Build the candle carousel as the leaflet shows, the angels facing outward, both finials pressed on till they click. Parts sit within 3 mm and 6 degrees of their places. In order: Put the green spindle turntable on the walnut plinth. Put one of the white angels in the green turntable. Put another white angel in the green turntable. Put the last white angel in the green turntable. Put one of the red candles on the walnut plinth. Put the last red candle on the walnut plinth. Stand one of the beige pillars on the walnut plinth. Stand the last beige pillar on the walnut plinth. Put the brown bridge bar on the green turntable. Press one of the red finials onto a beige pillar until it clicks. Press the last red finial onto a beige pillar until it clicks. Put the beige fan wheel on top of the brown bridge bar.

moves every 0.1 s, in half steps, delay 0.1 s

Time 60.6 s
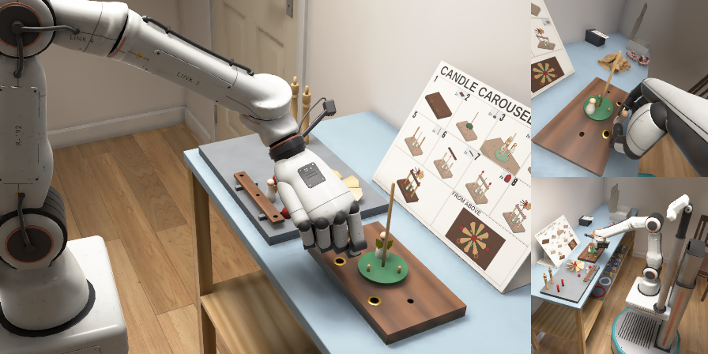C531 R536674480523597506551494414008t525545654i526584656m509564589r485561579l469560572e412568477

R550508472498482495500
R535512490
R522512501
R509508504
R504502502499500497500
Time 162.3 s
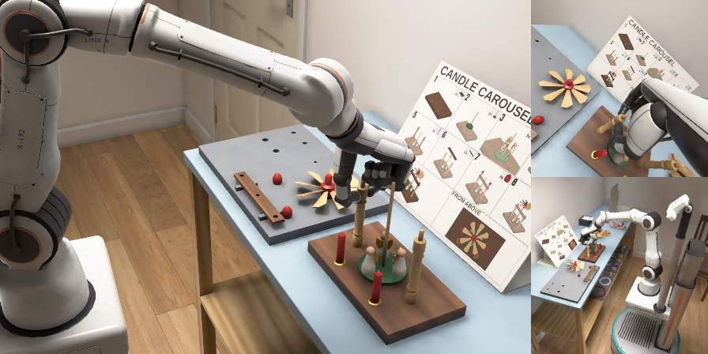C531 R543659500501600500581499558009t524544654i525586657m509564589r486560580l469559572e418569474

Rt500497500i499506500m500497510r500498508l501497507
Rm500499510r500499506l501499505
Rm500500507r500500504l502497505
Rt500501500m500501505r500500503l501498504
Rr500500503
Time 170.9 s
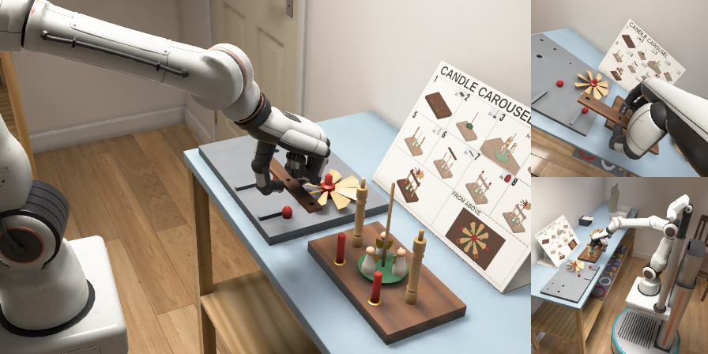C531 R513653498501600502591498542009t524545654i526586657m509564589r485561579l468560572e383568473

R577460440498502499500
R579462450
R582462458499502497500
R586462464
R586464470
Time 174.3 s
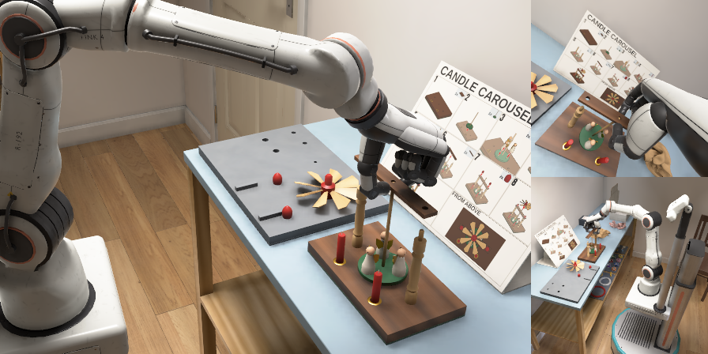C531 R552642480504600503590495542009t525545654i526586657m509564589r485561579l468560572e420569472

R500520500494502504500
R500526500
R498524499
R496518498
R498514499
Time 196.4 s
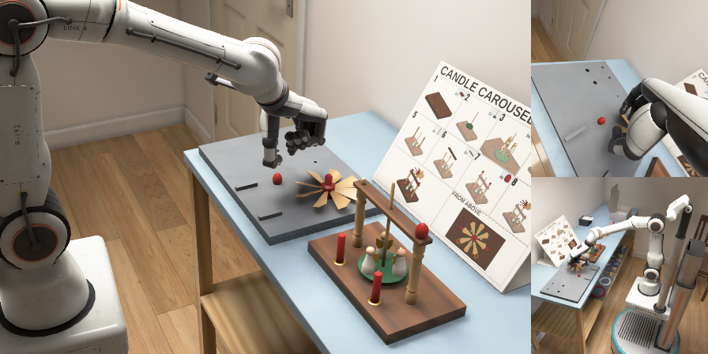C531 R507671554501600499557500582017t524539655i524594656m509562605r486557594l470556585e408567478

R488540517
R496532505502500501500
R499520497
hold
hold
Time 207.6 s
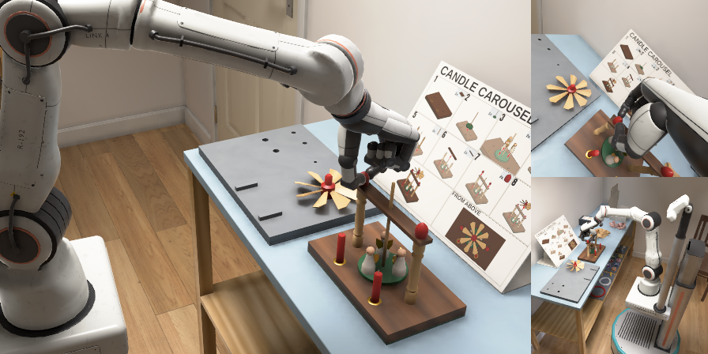C531 R543649500500600500576500566003t522548654i526582657m509564589r486561580l469560573e419569474

R498486499
hold
R498494499
Rt504518491i504482490m500500499r500500498l500500499
Rt503514493i503486492m500501497r499501497l500501498
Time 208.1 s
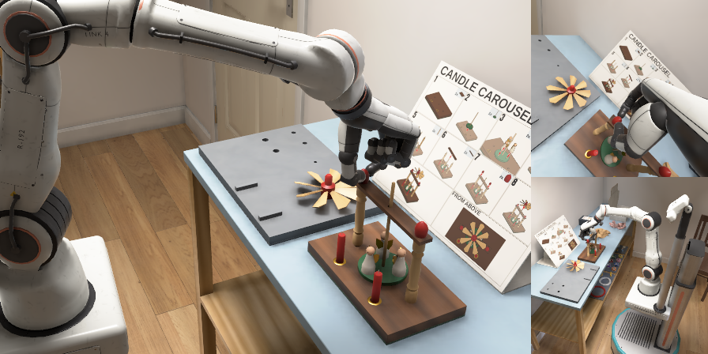C531 R543648500500600500576500566003t523548655i526582657m509564589r486561580l468560573e419569474

Rt502511495i501490494m500501498
Rr500501500l501500500
Rm500500501r500500501
R498504499
R498508499
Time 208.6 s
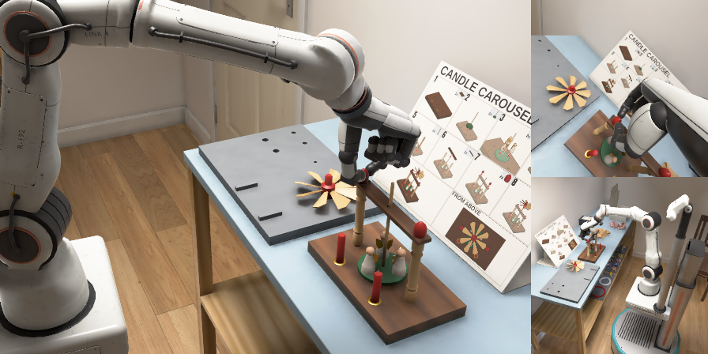C531 R543648500500600500575500566004t522548655i526581657m509565588r486562579l468560571e419569474

R498508499
hold
hold
hold
Rt501506498i501495498
Rt499500500i500499500
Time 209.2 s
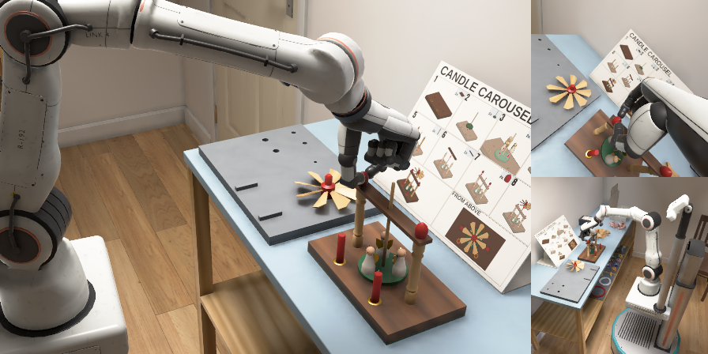C531 R543649500500600500576500566004t523548655i526581657m509565588r485562579l468560571e419569474

Rt500499500i500501500
Rt500498500i500502500
Rt501498500i500503500
Rt500497500i499503500
Rt501492500i499509500m500498506r500498505l500500503
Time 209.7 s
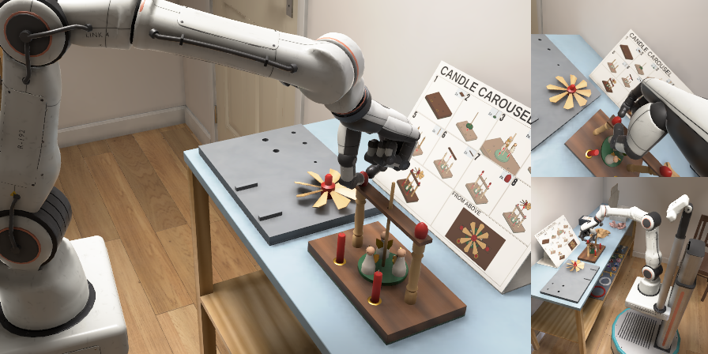C531 R543649500500600500576500566008t523545655i525585657m509565588r485562579l468560571e419569474

Rt501494500m500499508r500499506l501497507
Rt501497500m500499508r500497509l501496509
Rm500500509r500499506l501498504
Rt501501500m500499508r500500503l501500502
Rm500499506r500500503l501500502
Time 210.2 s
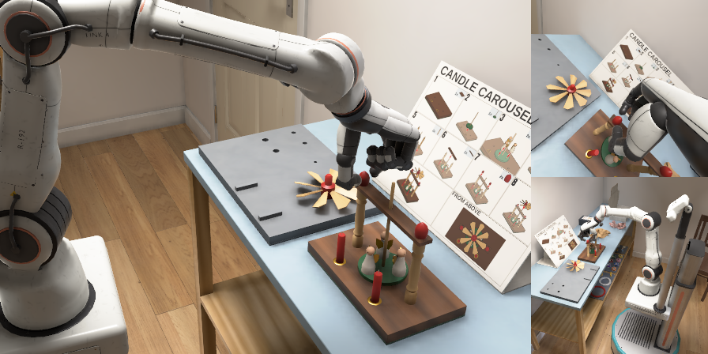C531 R543649500500600500576500566016t524540655i525592657m509563602r486559589l469557580e419569474

Rm500499503r500500503
Rl500500502
Rr500499502l500500502
Rm500500501
Rl501499502
R499490502r500499501
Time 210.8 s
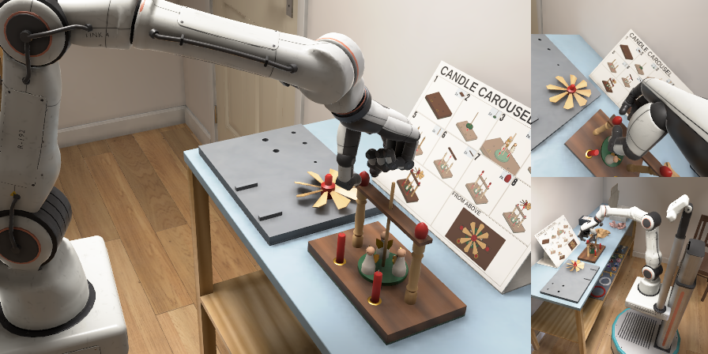C531 R543649500500600500576500566015t524541655i525593657m509561605r486558593l469556584e419569474

R499476502r500499501
R493476515500502500500
R487492538500506500500
R485514559500510500500
R482532571500512500500
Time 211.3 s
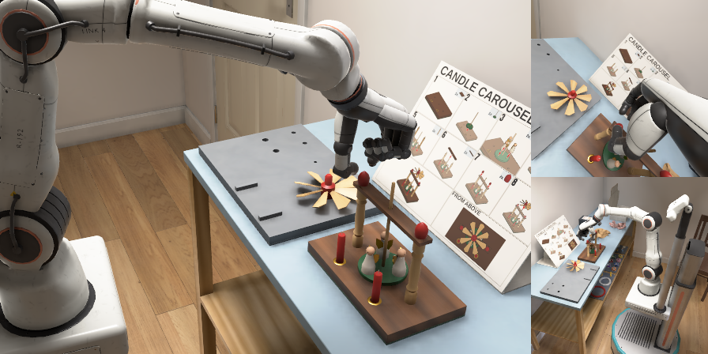C531 R541647508500600500578500562015t524541655i525593657m509561605r486557594l470555585e416569475

R478542573501512498500
R477546575501512498500
R477546575501514498500
R479546576501514498500
R481542572501512498500
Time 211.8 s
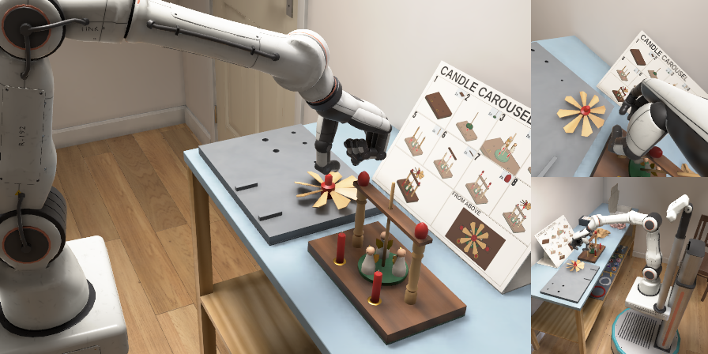C531 R536660528500600500586500552015t524541655i525593657m509562605r486557594l470555585e414568478

R480540570501512498500
R482536560501510498500
R486532546501508498500
R491528531
R493524515502502501500
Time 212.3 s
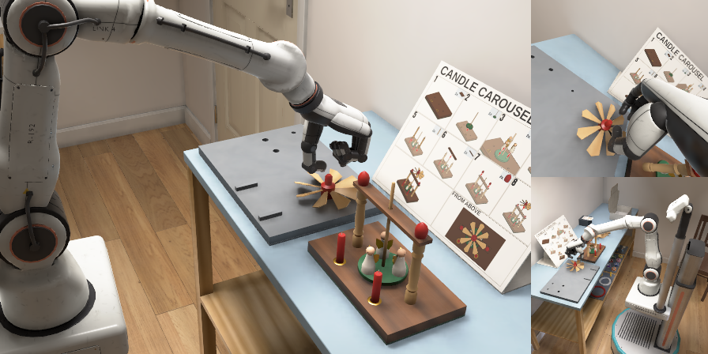C531 R532670543501600499590500544015t524541655i525593657m509562605r486557594l470555585e417569482

R497516503
R498506499
hold
R499498497
hold
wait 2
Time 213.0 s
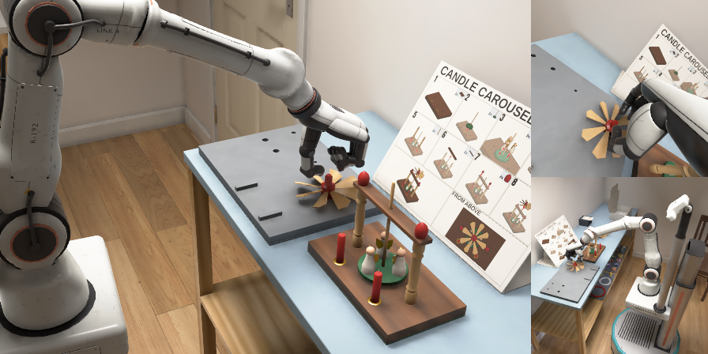C531 R532672543500600500590500544015t524541655i525593657m509562605r486557594l470555585e418569483

hold
R499498497
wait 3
R499506497
R497514497
R496520498
R498520499
R498518499
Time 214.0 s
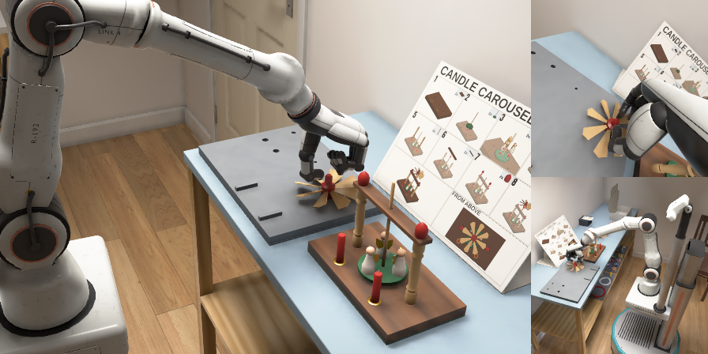C531 R532675543500600500590500544015t524541655i525593657m509562605r486557594l470555585e419570483

R499516497
R499510497
R499506497
R498502499
hold
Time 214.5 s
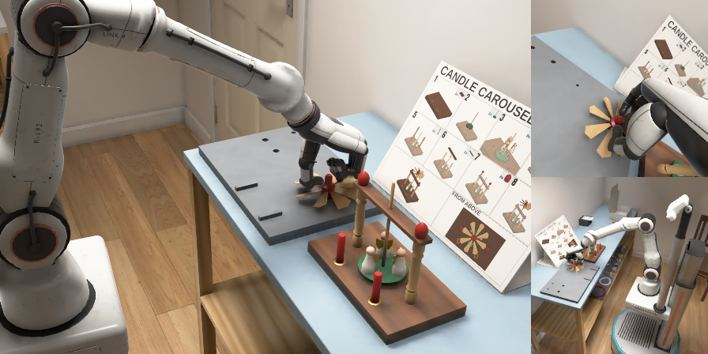C531 R532679543500600500590500544015t524541655i525593657m509562605r486557594l470555585e420570484

hold
hold
Rt500505500i501494500
hold
Ri500494500
Rt500502500i500494500
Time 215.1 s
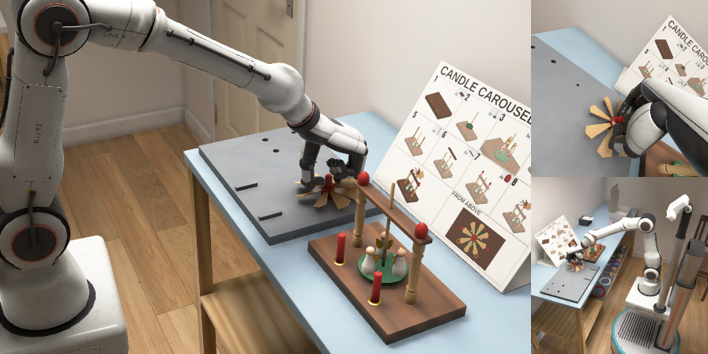C531 R532679543500600500590500544008t525545655i525587657m509562605r486557594l470555585e420570484

Rt500502500i501494500
Rt500503499i501494499
Rt500504499i501494499
Rt500501499i500497498
Rt501505497i501494496m500500496r500501497l500501497
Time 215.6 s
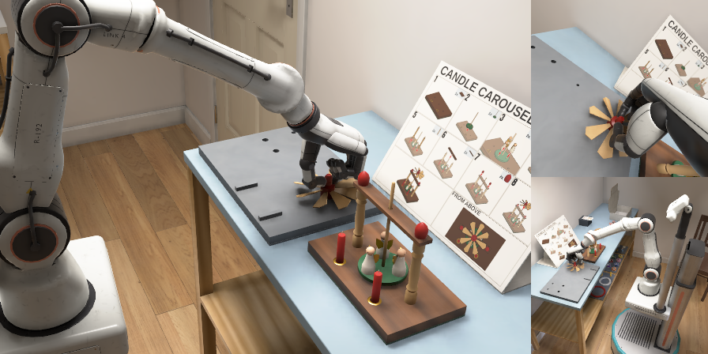C531 R532679543500600500590500544003t524547655i526581657m509562605r486557594l470555585e420570484

Rt501510495i502490494m500499495r500500496l501501496
Rm500500495r500500496
Rt501511496i502489495m500500495r500500496l501501496
Rm500500495r500500496
Rm500500496r500501496l501501497
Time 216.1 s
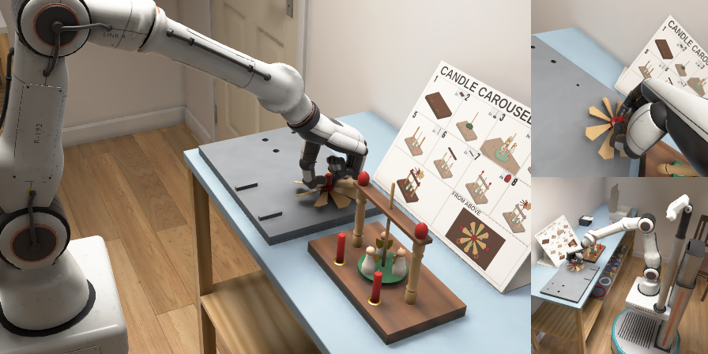C531 R532679543500600500590500544001t524548654i526580656m509561597r486557587l470557578e420570484

Rm500500496r500501496l500501497
R499492497m500500496r500501496l500501497
R499484497m500500496r500501496l500501497
R498468499
R498454499m500502498r499501498l500501498
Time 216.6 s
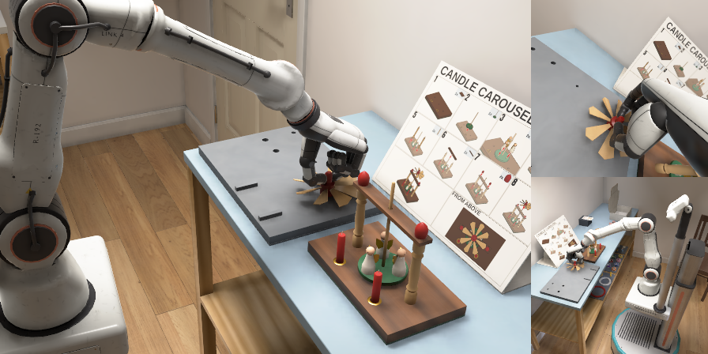C531 R532676543500600500590500544001t524548654i526580657m509561591r486559581l469559574e419570483

R498456499
R499478497m500502498r499502498
hold
hold
hold
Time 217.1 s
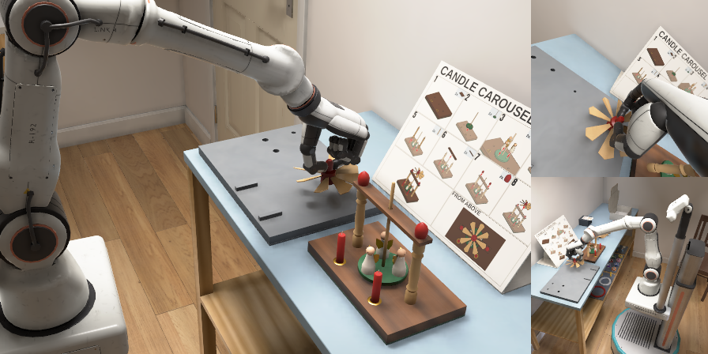C531 R532670543500600500590500544002t524548654i526580657m509564589r485560580l469559573e417569482

R498498499
R498494499
R500480500
R500460500
R499438497
R501422494
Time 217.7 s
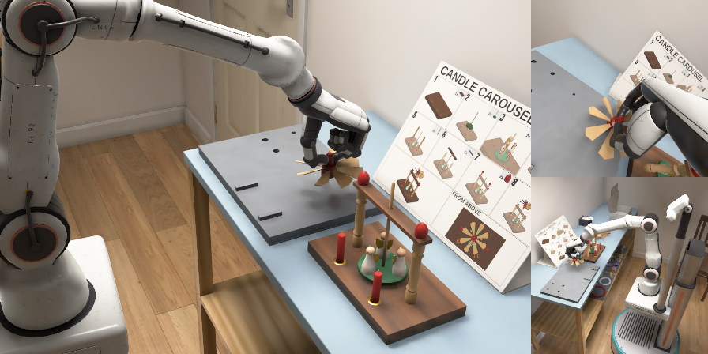C531 R532663543500600500590500544002t524548654i526580657m509564589r485560580l469559573e415569481

R506410483
R511406466
R517416442500500500500
R524432423
R529450410500502500500
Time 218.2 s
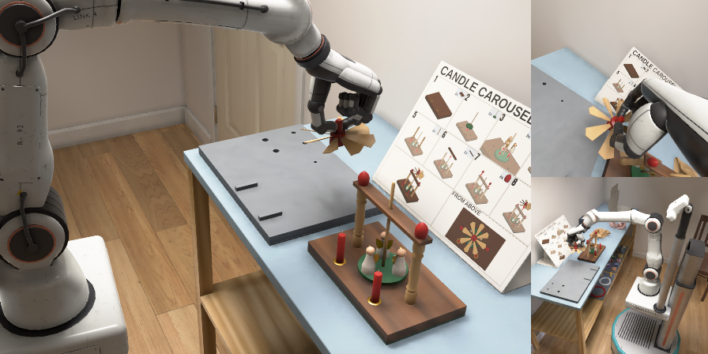C531 R536640532501600500590499544002t524548654i526580657m509564589r485560580l469559573e410568478

R530464404499502497500
R532472400499502497500
R532474400
R532474398499502497500
R531476398
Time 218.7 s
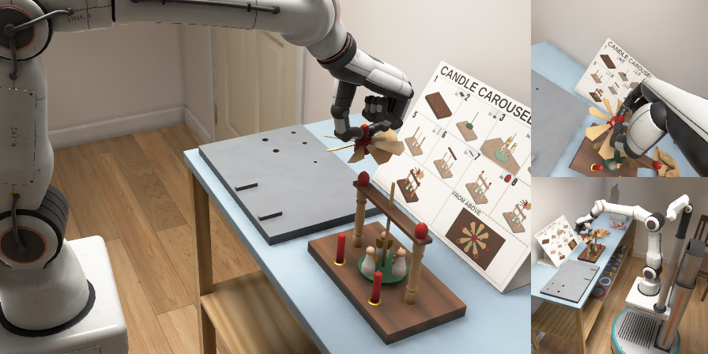C531 R545632505503600501590497542002t524548654i526580657m509564589r485560580l469559573e412568475

R529476406499502497500
R528478414
R522482427
R517488442498502499500
R510502463
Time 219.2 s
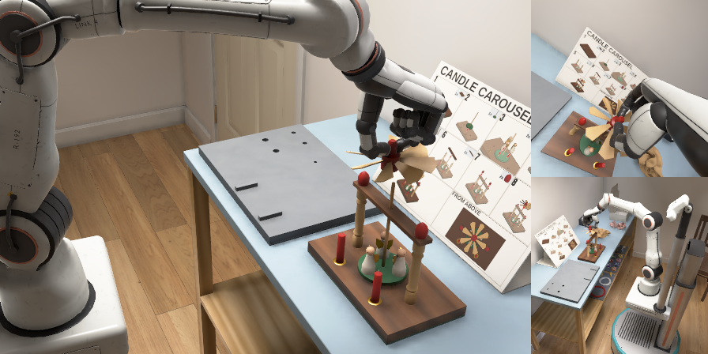C531 R552627483504600501591496542002t524548654i526580657m509564589r485560580l469559573e418569472

R503512484
R500514496
hold
hold
hold
hold
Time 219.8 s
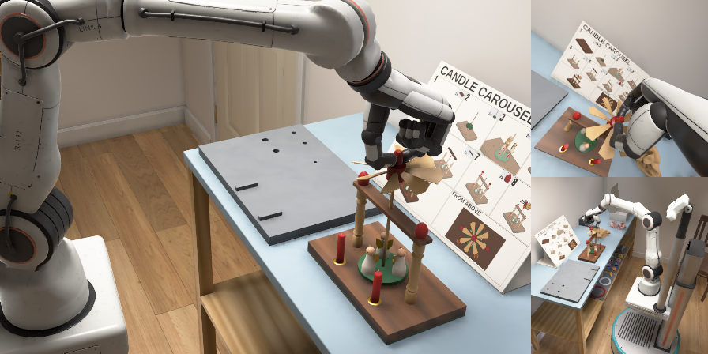C531 R553629481505600501591496541002t524548654i526580657m509564589r485560580l469559573e419569472

Rt503511496
R497498501
hold
R497498501
hold
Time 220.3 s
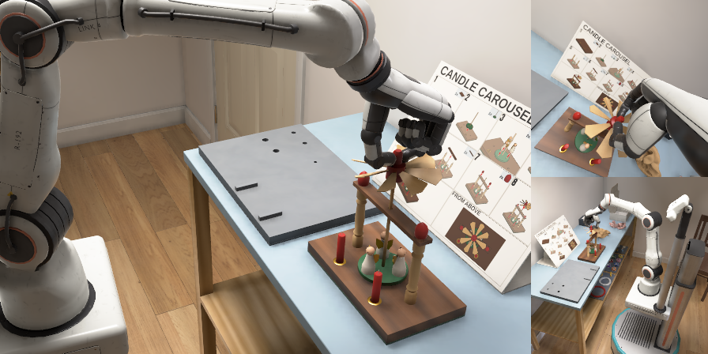C531 R553629481505600500591496541002t526548654i526580657m509564589r485560580l469559573e419569472

hold
R498500499501492498500
R498502499501486498500
R497502497503488499500
hold
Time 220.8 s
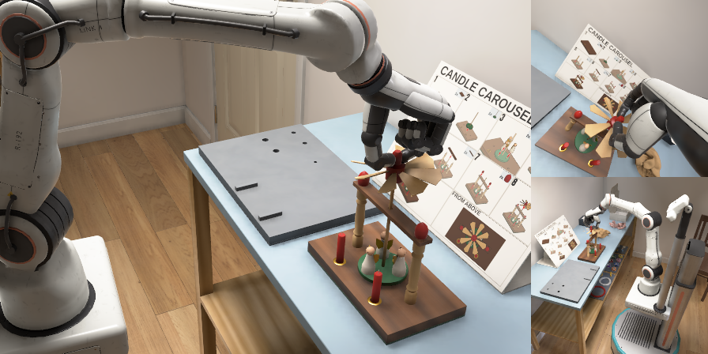C531 R553630481505600501588495548002t526549654i526580657m509564589r485560580l469559573e420569472

R497500501500500500500
hold
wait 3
R498498499
R498500499
R498504499
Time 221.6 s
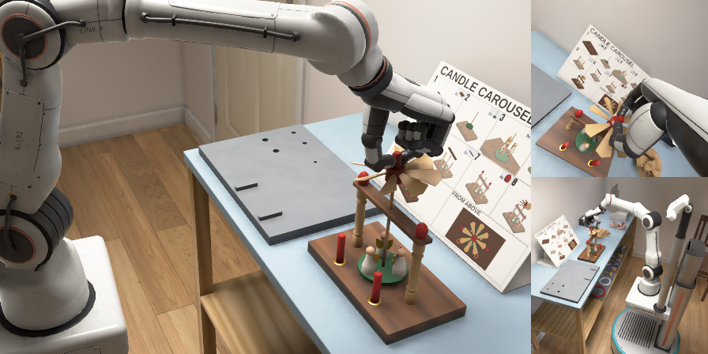C531 R553630481505600501588495548002t526549654i526580657m509564589r485560580l469559573e420569472

R498506499
R498506499
R498506499
R498508499
hold
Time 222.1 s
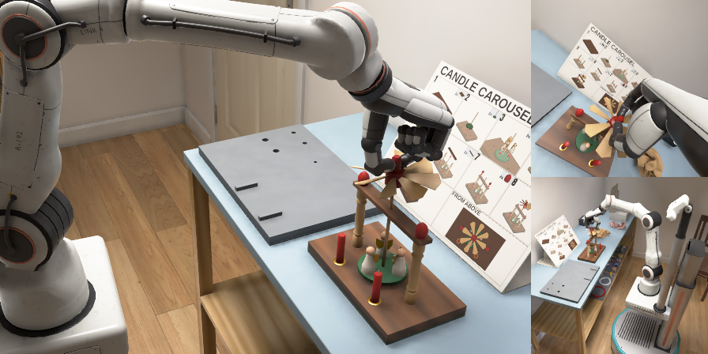C531 R553632481505600501588495548002t526549654i526580657m509564589r485560580l469559573e420569472

Rt501510496
hold
hold
R498504499
R498508499
R498510499
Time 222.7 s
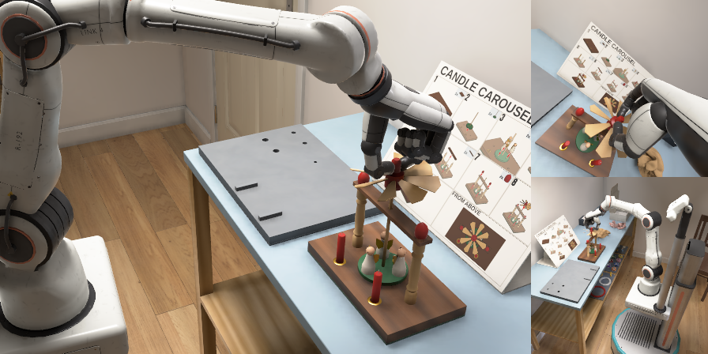C531 R553634481505600501588495548002t526548654i526580657m509564589r485560580l469559573e420569472

R497508501
R497506501
hold
hold
Rt500508498i501492496
Rt500503499i500497499
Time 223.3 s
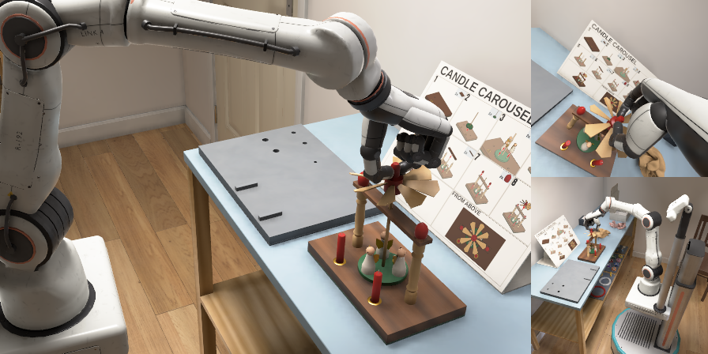C531 R552635481505600501588495548002t526548654i526580657m509564589r485560580l469559573e420569472

Rt500499500i500501500
Rt500499500
Rt500498500i500501500
Rt500498500i500502500
Rt500494500i499507499m500499503r500499502l500499502
Ri499510499m500499508r501496504l500500504
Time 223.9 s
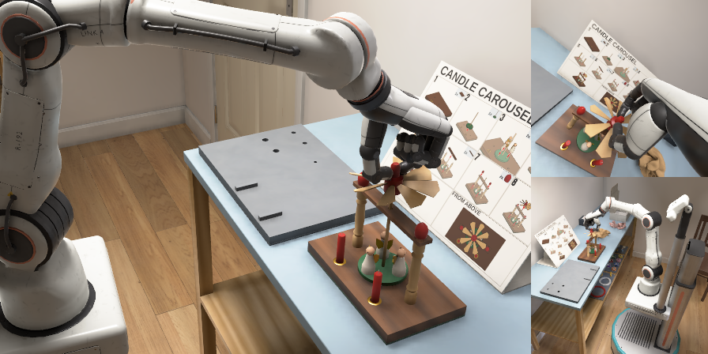C531 R552635481505600501588495548007t525545654i526583657m509564589r485560580l469559573e420569472

Rt499498500i499506500m500499508r500498508l501497507
Rt499501500m499500509r500499506l501499504
Rt499502500m499500508r500500504l501497505
Rm500499507r500500503l501498504
Rm500500503r500500503l501498504
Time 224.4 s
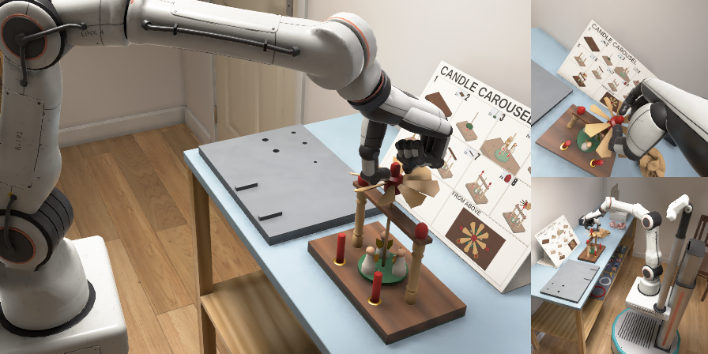C531 R552635481505600501588495548013t524543654i525591657m509562602r486557588l469556581e420569472

Rm500500502r500500503l501500503
Rr500500503
R498496499r500500503
R498480499
R493464497
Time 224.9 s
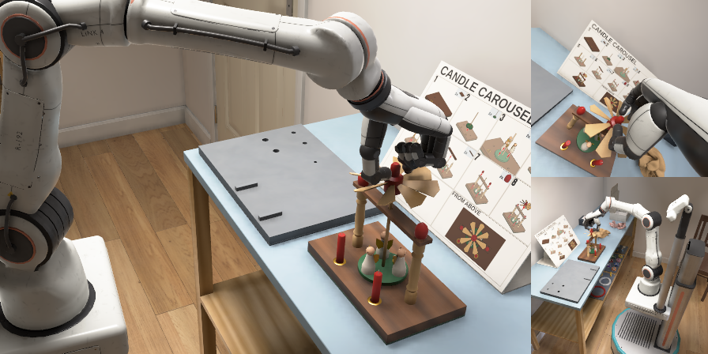C531 R552634481505600501588495548012t524543654i525591657m509562605r486557594l470555585e420569472

R472458490
R449462482
R425472473
R409480468
R401484467
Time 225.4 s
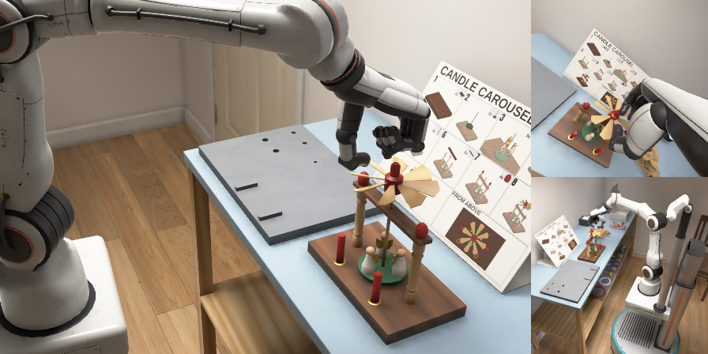C531 R537625476507600502588494548012t524543654i525591657m509562605r486557594l470555585e405567473

R405486466
R409488468
R419490470
R430490475
R444492479
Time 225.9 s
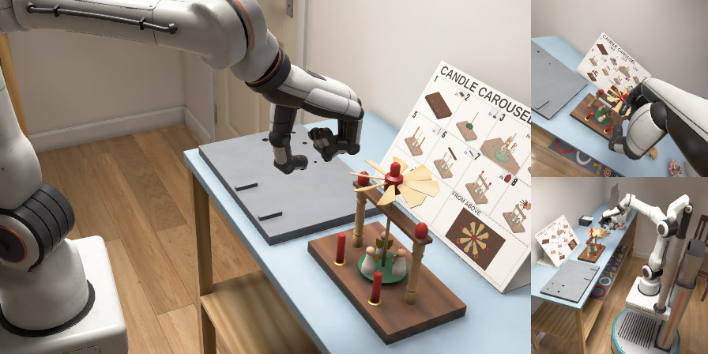C531 R514622468508600502588493547012t524543654i525591657m509562605r486557594l470555585e385568479

R460496486
R474500490
R487500494
hold
hold
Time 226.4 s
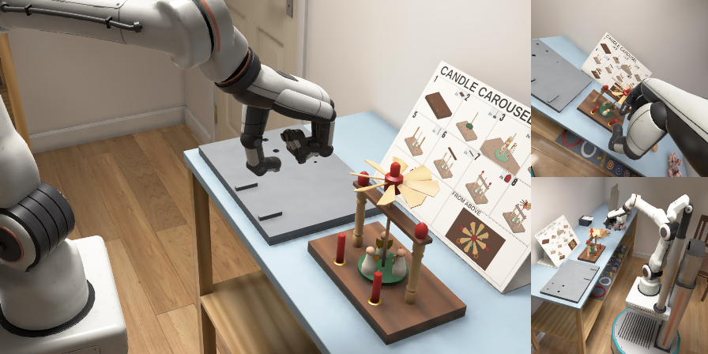C531 R508621465506600501588494548012t524543654i525591657m509562605r486557594l470555585e381569481

hold
hold
hold
R501500498
hold
hold
